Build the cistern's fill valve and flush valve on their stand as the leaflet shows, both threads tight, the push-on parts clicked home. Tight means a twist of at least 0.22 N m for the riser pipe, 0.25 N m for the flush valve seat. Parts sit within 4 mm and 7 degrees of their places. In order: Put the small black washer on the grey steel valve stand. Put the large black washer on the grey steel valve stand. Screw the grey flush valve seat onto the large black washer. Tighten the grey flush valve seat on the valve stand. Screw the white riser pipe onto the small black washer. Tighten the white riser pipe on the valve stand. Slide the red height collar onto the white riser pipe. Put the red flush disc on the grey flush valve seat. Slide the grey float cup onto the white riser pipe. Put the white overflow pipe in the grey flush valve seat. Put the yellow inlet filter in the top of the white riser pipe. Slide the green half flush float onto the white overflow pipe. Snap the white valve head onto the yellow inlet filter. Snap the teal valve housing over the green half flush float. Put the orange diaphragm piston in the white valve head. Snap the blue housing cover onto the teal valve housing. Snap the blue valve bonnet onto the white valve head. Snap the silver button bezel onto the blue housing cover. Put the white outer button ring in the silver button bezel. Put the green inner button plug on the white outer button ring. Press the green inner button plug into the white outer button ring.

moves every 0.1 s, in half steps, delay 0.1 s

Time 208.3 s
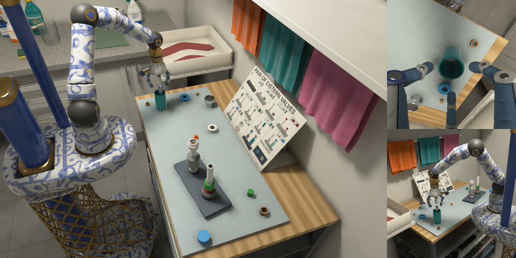C544 R457706539500600500480500598071t500456646i537521646m463522646e403601496

hold
R499518496
R498536494
R500542496
R499538498
R500528500
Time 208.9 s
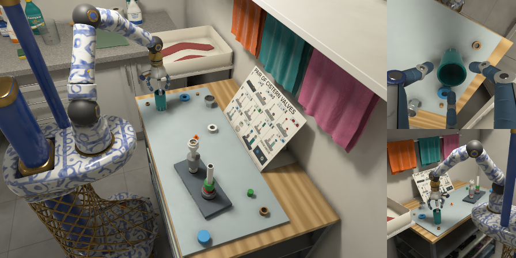C544 R457714539500600500480500598071t500456646i537521646m463522646e405604500

R500518500
R500508500
hold
hold
Rt500505500i496498500m504497500
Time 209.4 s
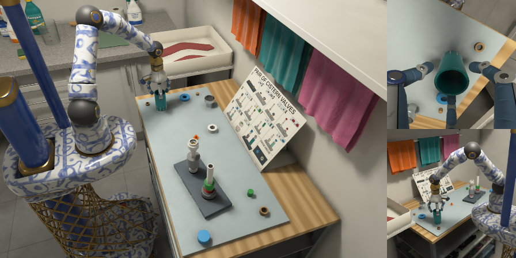C544 R457717539500600500480500598071t500456646i537521646m463522646e405605501

hold
Ri496498500m504498500
Rt500504500i496498500m504498500
Rt500504500i496498500m504498500
Rt500504500i496498500m504498500
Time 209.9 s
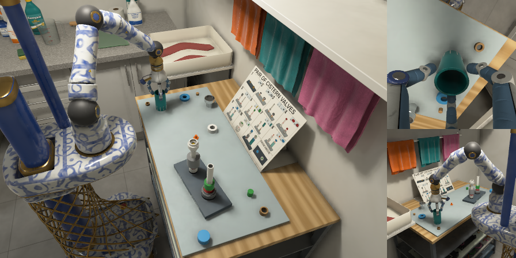C544 R457717539500600500480500598058t500463646i532519647m468518647e405605501

Rt500504500i496497500m504498500
Rt500504500i500499500m500500499
Rt500507498i490494497m510494497
Rt500515495i480489492m521488492
Rt500521492i472484487m528483487
Rm527484487
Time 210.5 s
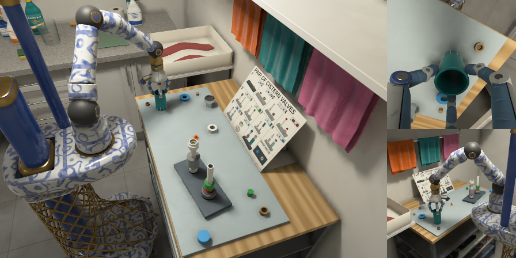C544 R457717539500600500480500598052t500467646i529517646m471517646e405605501

hold
hold
R501488497
R505474492
R513462472e495480476
R522452451
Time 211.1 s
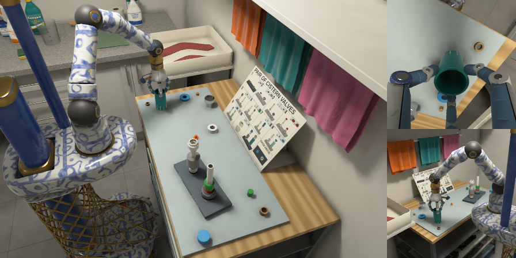C544 R458713537500600500480500598051t500467646i529517646m471517646e405602497

R531444435
R538440424
R540440419
R542440416e506470442
R543444414e506476447
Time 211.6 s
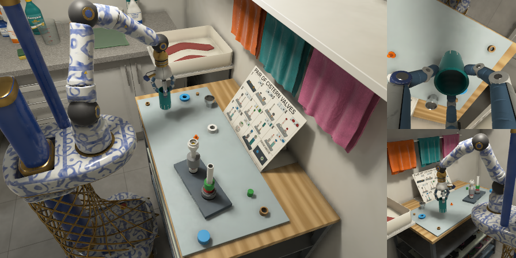C544 R467698518500600501480499598051t500467646i529517646m471517646e407592481

R543446414
R543446414
R543448414
R545450413
R546452411
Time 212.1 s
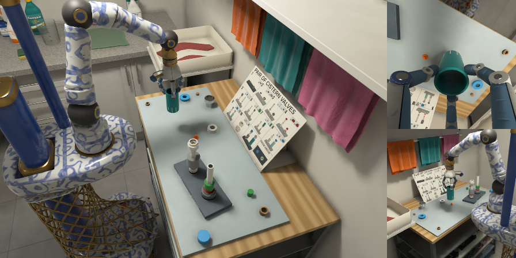C544 R479683494500600501480499598051t500467646i529517646m471517646e410587466

R544454411e509496478
R544456411e511498490
R545460409
R545462409i473486488m527485488
R545464409
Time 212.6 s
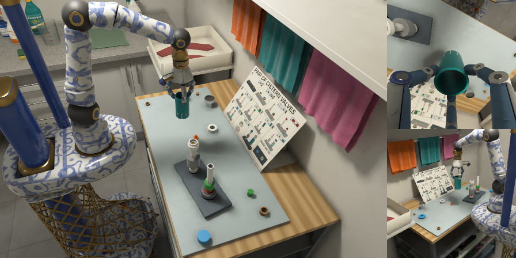C544 R491671469500600501480499598051t500467646i529517646m471517646e414587462

R545466409
R546468406
R546472406e556520513
R546478406
R548480405
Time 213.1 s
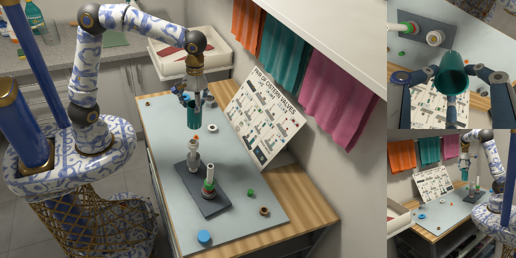C544 R504662443500600501479499598051t500467646i529517646m471517646e428591464

R549484401
R547492402
R546500406e576540470
R544506411
R536512429497502499500
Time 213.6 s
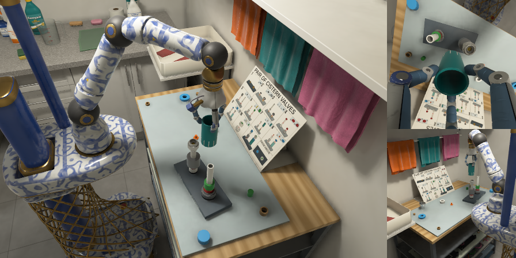C544 R517660417500600501479499598051t500467646i529517646m471517646e449601456

R522514451
R513512472
R507508485
R504504492
hold
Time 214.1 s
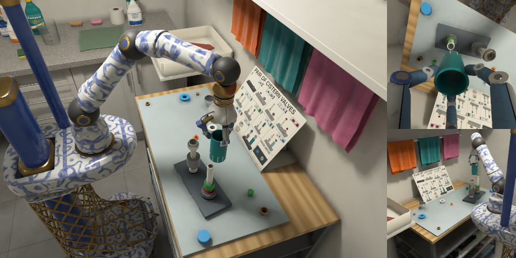C544 R522663406500600500480500598051t500467646i529517646m471517646e454605451

hold
hold
R490500491
R479504482
R474506476
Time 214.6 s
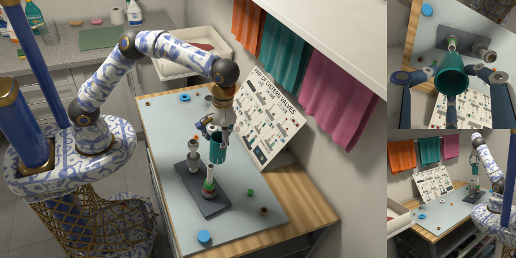C544 R520664404501600500480500598051t500467646i529517646m471517646e453604451

R475508477
R481508484
R488510492
R496514495
R499520498
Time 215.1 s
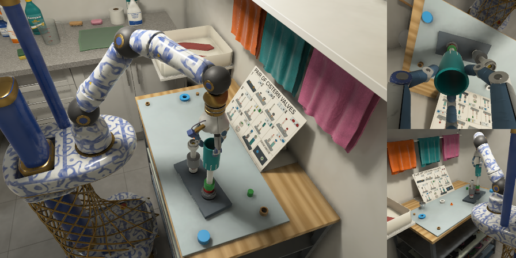C544 R516667400501600500480500598051t500467646i529517646m471517646e451602450

R500532500e510508509
R501542502
R501554502
R499564498
R499568498
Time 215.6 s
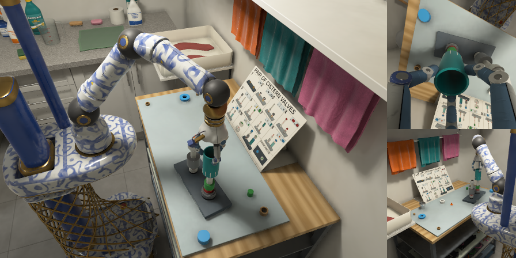C544 R516680400500600500480500598051t500467646i529517646m471517646e454605451

R500568500e519516506
R498564501e520518508
R498562501
R500554500500498500500
R500542500
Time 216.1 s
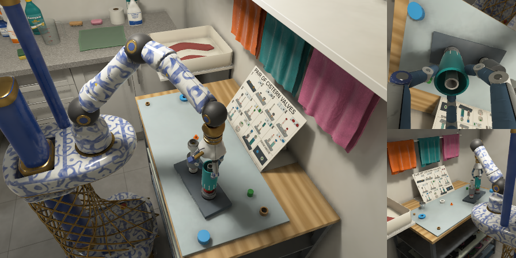C544 R516698400500600500480500598051t500467646i529517646m471517646e459609452

R500528500
R499520503
R500514500
R500512500
R500506500
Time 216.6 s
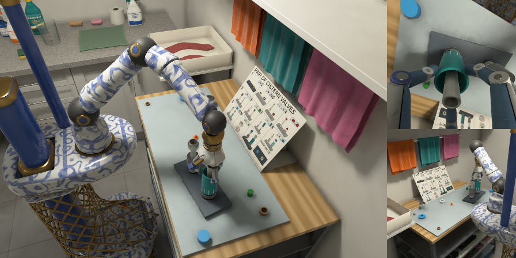C544 R516704400500600500480500598051t500467646i529517646m471517646e461611452

hold
hold
R500508500t500530486i463480478m537478478
R500516500t500535482i458477471m542475471
R500518500t500535481i457476470m543475470
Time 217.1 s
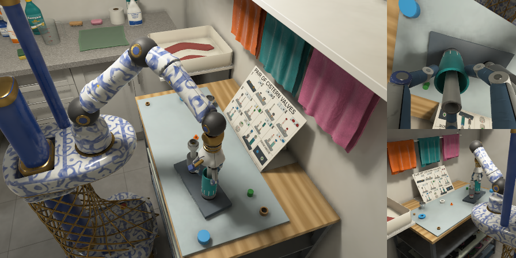C544 R516705400500600500479500598050t500468645i528517646m471517646e461611452

R500524500
R500528500t500534483i459475471
R500532500
hold
hold
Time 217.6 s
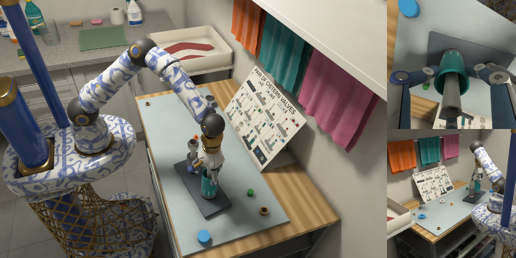C544 R516706400501600500479500598050t500468645i528517645m471517645e461611451

R501518502e505508509
R501506502e503504508
R501500502e500502504
R500496500
R500494500500500500500
hold
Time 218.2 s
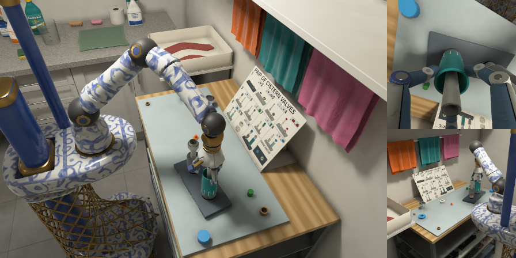C544 R516705400501600500480500598050t500468645i528517645m471517645e461612452

hold
Rt500519493i476486489m525486489
Rt500500499i499500500m501500500
Rt500499500i501500500m499500500
Rt500499500i501500500m499500500
Rt500499500i501500500m499500500
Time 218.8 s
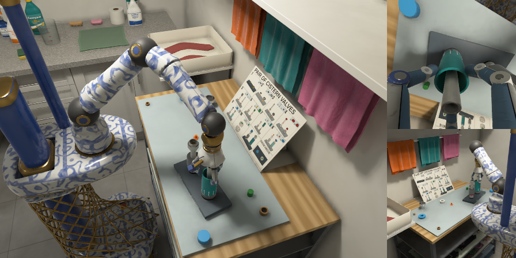C544 R516705400501600500480500598055t500465645i531518646m469518646e461611452

Rt500498500i501501500m499501500
Rt500497500i502501500m498501500
Rt500498500
Ri502501500m498501500
Rt500499501i502501500
Rt500498501i502501500
Rm499501500
hold
Rt500499500
hold
R500488500t500497500i503501500m497501500
R500466500
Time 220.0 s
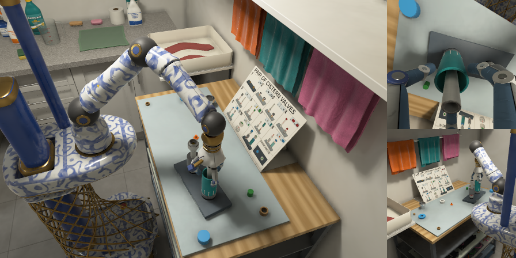C544 R516704400501600500480500598064t500460646i534520646m465520646e460611452

R500444500
R500428500
R501430502e482482504
R499446503
R498456518t500505500i496498500m505498500
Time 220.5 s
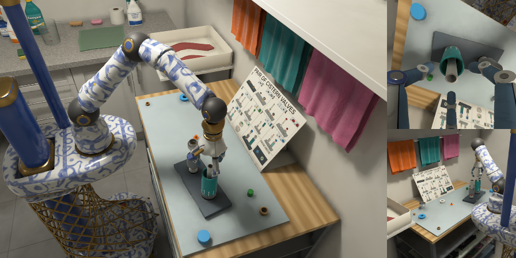C544 R516688401501600500480500598069t500457646i537521646m463521646e455606452

R496458540t500511500i491495500m509495500
R490458566t500512500i490494500m510494500
R487464586t500512500i490494500m510494500
R487478597t500511500i490495500m510494500e455478545
R486494599t500507500i490495500m509495500e459484545
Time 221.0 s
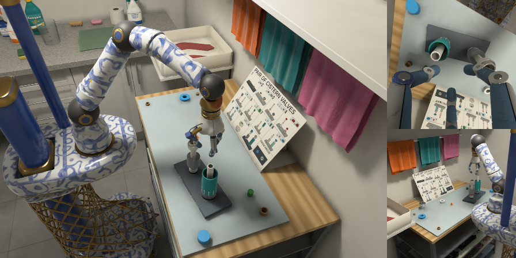C544 R513677417501600500480500598043t500472646i526515646m474515646e444599461

R486510601t500505500i496498500m504498500e461486540
R487524598t500503500i496498500m504498500e466492536
R487538592t500507497i492495496m509495496e475498535
R488548588t500501500i499499500m501499500e483502534
R488556583t500505499i494496498m506497498e490508536
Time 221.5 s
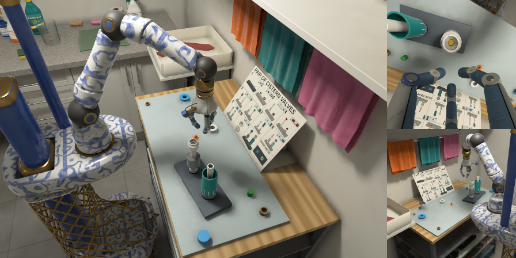C544 R509684444501600500480500598020t500482645i516509645m485509645e436597472

R489564581t500511495i487492493m513493493
R490570576t500501500i499499500m502499500
R490574570t500494502i506504503m494503503
R489578564t500491504
R491580561e513532542
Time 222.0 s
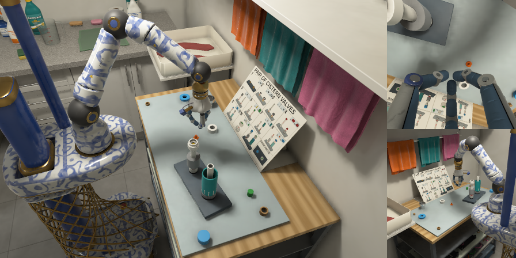C544 R506703465500600500480500598017t500482645i514508645m486508645e437602481

R492580558e516536543
R492580554e518536538
R493568543
R495550532
R497532520
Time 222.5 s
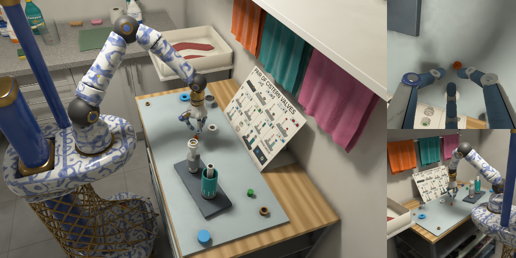C544 R504724479500600500480500598024t500479647i517510646m483510646e442612491

R499518513
R498510507
hold
hold
R500498500
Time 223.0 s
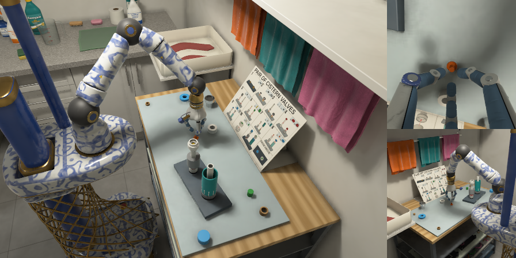C544 R504727482500600500480500598024t500479647i517510646m483510646e442613492

hold
R500508500
R500522500
R500530500
R500530500
R499524498
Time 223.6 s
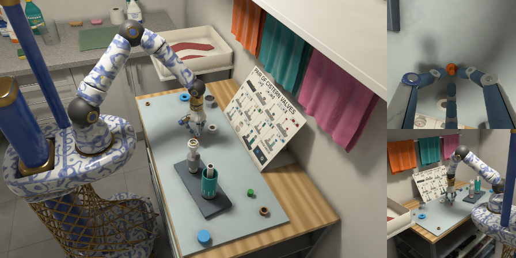C544 R504732482500600500480500598024t500479647i517510646m483510646e445616493

R500516500
R500508500
hold
hold
R500500500t500503500i499499501m502499501
Rt500505500i497498501m503498501
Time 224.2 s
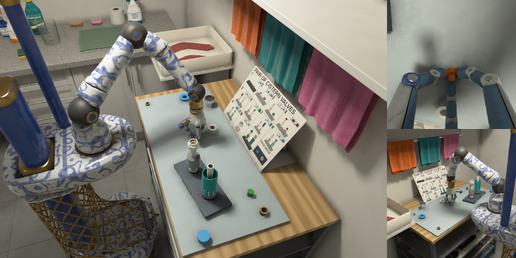C544 R504735482500600500480500598024t500479647i517510646m483510646e446617493

Rt500505500m504498500
Rt500505500i495497500m505497500
Rt500505500i495497500m505497500
Rt500505500i495497500m505497500
Rt500505500i495497500m505497500
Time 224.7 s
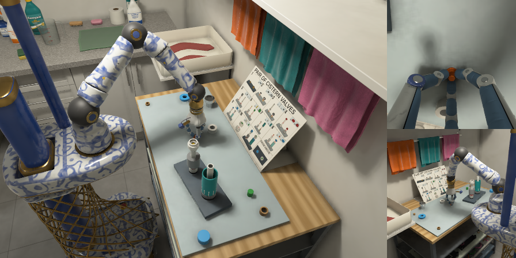C544 R504736482500600500480500598011t500487647i512507647m489506647e446617493

Rt500502499i496498498m504498498
Rt500505497i492495495m508496495
Rt500508495i488493492m512493492
Rt500509495
hold
hold
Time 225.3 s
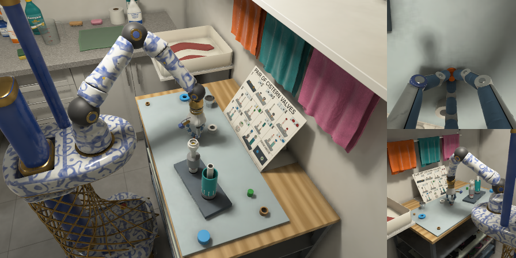C544 R504736482500600500480500598007t500489646i510506647m490505647e446617493

R499484498
R500464494e482484498
R499440481e475472490
R500422470
R502410459
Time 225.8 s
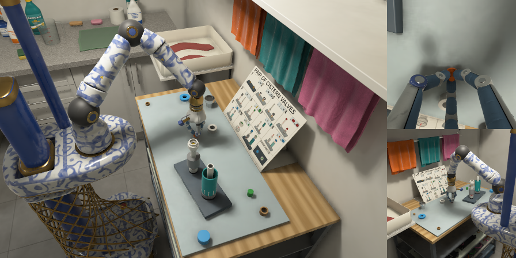C544 R504726479500600500480500598007t500489646i510506647m490505647e441610490

R502406452
R502408448e472460465
R503408444e473466467
R502410442
R502414435
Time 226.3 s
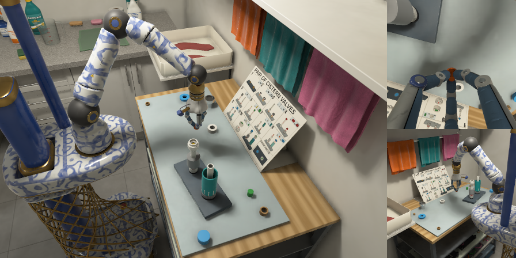C544 R504700465501600501480499598007t500489646i510506647m490505647e433599479

R501418429
R502426425
R502442418e502490470
R502460414e512496476
R502484431498500501500
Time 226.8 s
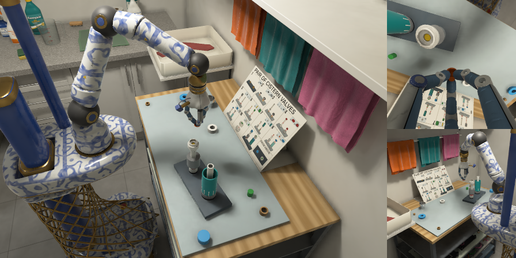C544 R505681444501600501479499598007t500489646i510506647m490505647e431594468

R500502449
R501508468
R502506482
R501504491
hold
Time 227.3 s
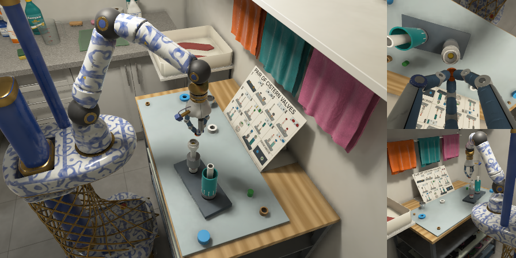C544 R505681433500600500480500598007t500489646i510506647m490505647e434594466

hold
hold
R493502494
R485504488
R481508484
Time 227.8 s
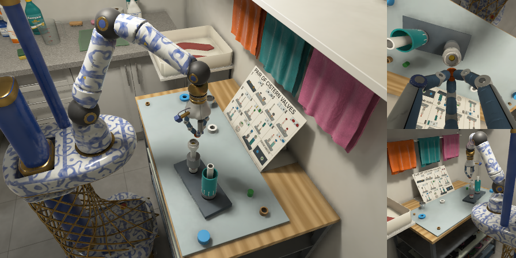C544 R503682432500600500480500598007t500489646i510506647m490505647e433594465

R481510484
R487512488
R493510494
R497512497
R499514498
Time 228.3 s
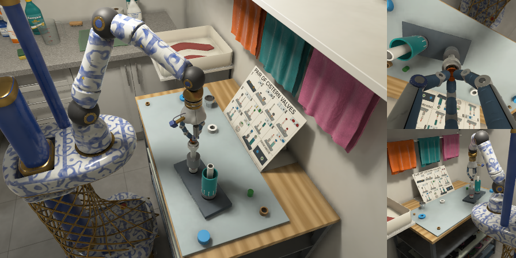C544 R500685429500600500480500598007t500489646i510506647m490505647e433593464

R500512500
R500510500
R500506500
hold
hold
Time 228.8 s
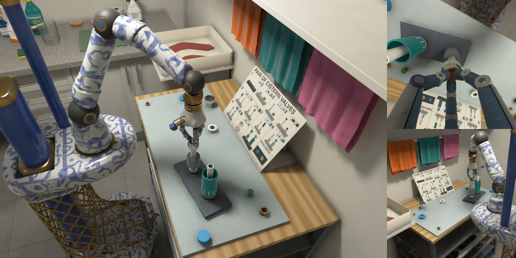C544 R500687429500600500480500598007t500489646i510506647m490505647e434593464

R500502500
R500506500t500506497i492494495m508496495
Rt500502499i497498499m503499499
Rt500499500i500501500m499500500
Rt500499500i501501500m499501500
Rt500498500i501501500m499501500
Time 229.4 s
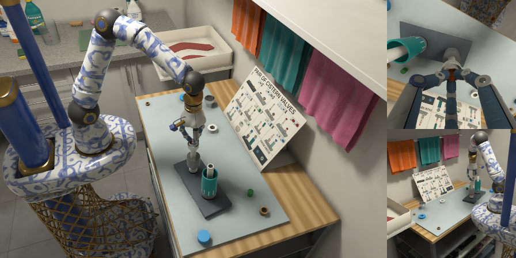C544 R500688429500600500480500598010t500487647i512507647m489506647e434594464

Rt500498500i502501500m498501500
Rt500496500i504502500m497502500
Rt500497500
hold
hold
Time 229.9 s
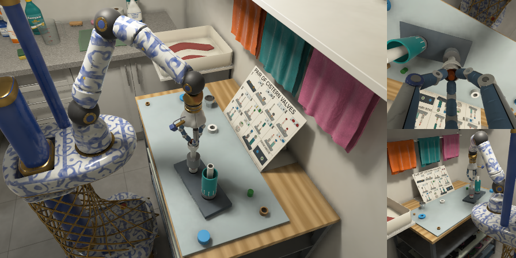C544 R500688429500600500480500598018t500483647i515509647m486508647e434594464

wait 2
R500484500t500497500i502501500m497502500
R499468503t500498500i501501500m498501500e488496502
R499466515t500493500i506503500m493504500
R498470530t500489500i510505500m490506500
R496468557500498500500t500484500i514508500m486508500
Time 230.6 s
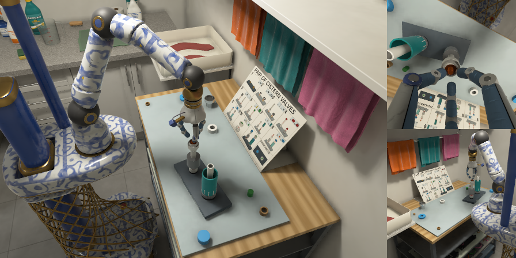C544 R500682432500600500480500598028t500478647i519511647m481511647e430592465

R492466582501496502500t500483500i515509500m484509500
R491472597500496500500t500486500i513508500m487508500
R491480602500496500500e467494514
R491488603501494502500e476498522
R491496603503494501500e483502523
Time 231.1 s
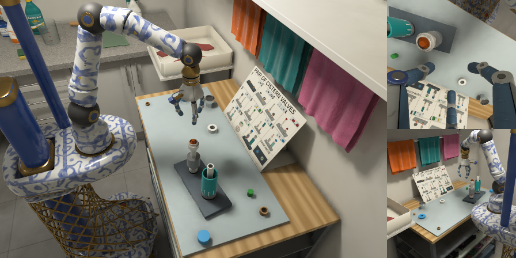C544 R498675456500600499476501597069t500457647i537521647m463521647e420590468

R491504603502494499500
R490510604502494499500
R491518602500492500500
R493524601501492502500e500516545
R492530599503494501500e501520549
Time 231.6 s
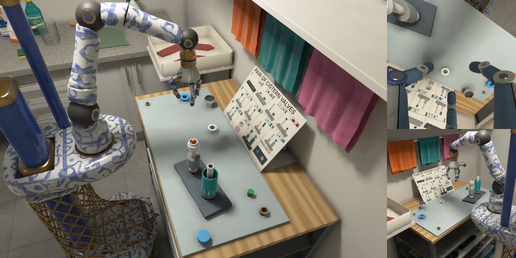C544 R495677484500600499470501595071t500457647i538522647m463522647e418592477

R491534597502494499500e500522547
R490540595502492499500e503526548
R492546593502492499500e505530549
R493550590502494499500e507534548
R492552588502494499500e507536548
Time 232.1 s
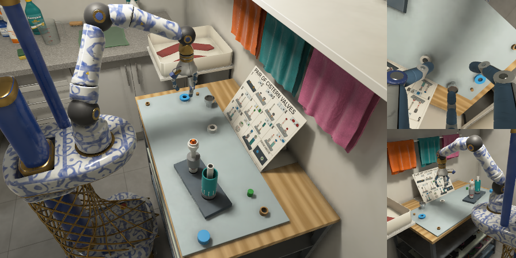C544 R493688511500600499464501593071t500457647i538522647m463522647e419601492

R491556586502492499500e510540550
R493560584502492499500
R494564581502494499500
R493566579502496499500
R492570577502496499500
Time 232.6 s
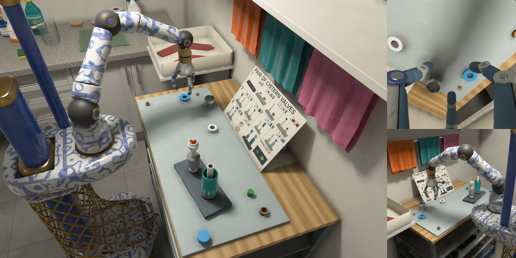C544 R491705534500600499458500591071t500457647i538522647m463522647e422613505

R494572575502496499500e510560545
R496570570502496499500e512562543
R496566563502496499500e513560534
R497550550
R498534535
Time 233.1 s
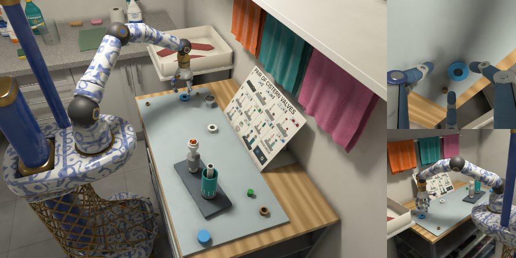C544 R488724554499600499455500589071t500457647i538522647m463522647e426630516

R499520522
R500512513
hold
hold
hold
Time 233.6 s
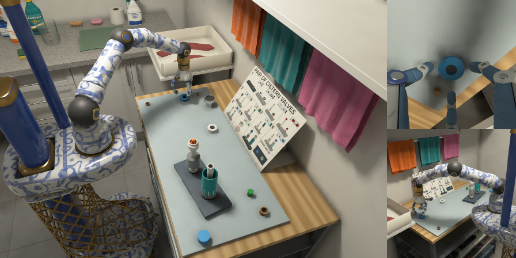C544 R488728558500600500455500589071t500457647i538522647m463522647e427633517

hold
R500514500
R499528498
R499532498
R500526500
R500520500
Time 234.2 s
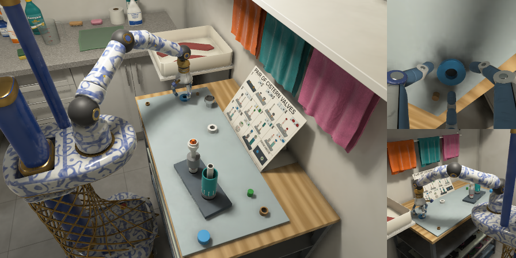C544 R488734558500600500455500589071t500457647i538522647m463522647e428636518

R500512500
R500506500
hold
hold
Rt500503500i497498500m503498500
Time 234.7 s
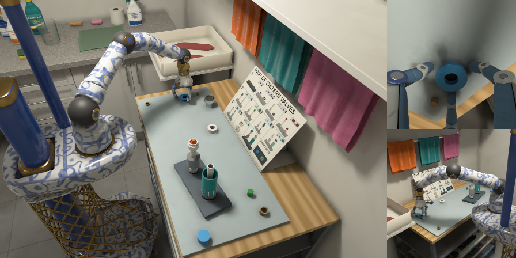C544 R488736558500600500455500589071t500457647i538522647m463522647e428637518

Rt500505500i495497500m505497500
Rt500505500
Rt500506500i495497500m505497500
Rt500506500i495497500m505497500
Rt500506500i495497500m505497500
Rt500506500i495497500m505497500
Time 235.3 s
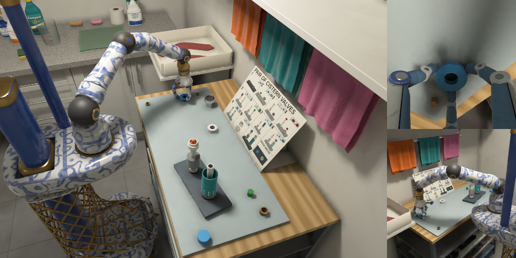C544 R488736558500600500455500589054t500465647i530518647m470518647e428637518

Rt500502499i497498499m502498499
Rt500509497i487492495m512493495
Rt500518494i477487490m522487490
Rt500523491i472484486m528484486
Ri472484486
